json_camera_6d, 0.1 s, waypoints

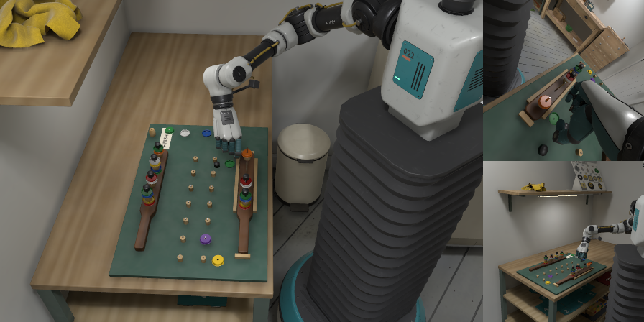R -25 -31 1404, 0 70 71, 24 69 -68, 25, tips 16 19 107, 16 75 107, 7 44 74, -10 40 66, -21 39 60. Base. Camera 1048, 0 -70 -71
{"arm": {"position": [-0.025, -0.031, 1.404], "rotation": [0.971, -0.173, 0.166, 0.240, 0.690, -0.682], "gripper": 0.025, "thumb": [0.016, 0.019, 0.107], "index": [0.016, 0.075, 0.107], "middle": [0.007, 0.044, 0.074], "ring": [-0.010, 0.040, 0.066], "little": [-0.021, 0.039, 0.060]}, "base": [0.000, 0.000, 0.000]}

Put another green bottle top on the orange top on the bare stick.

{"arm": {"position": [-0.036, -0.013, 1.420], "rotation": [0.996, -0.060, 0.067, 0.090, 0.708, -0.700], "gripper": 0.026, "thumb": [0.016, 0.019, 0.107], "index": [0.016, 0.074, 0.108], "middle": [0.007, 0.044, 0.074], "ring": [-0.010, 0.041, 0.066], "little": [-0.021, 0.039, 0.059]}, "base": [0.000, 0.000, 0.000]}
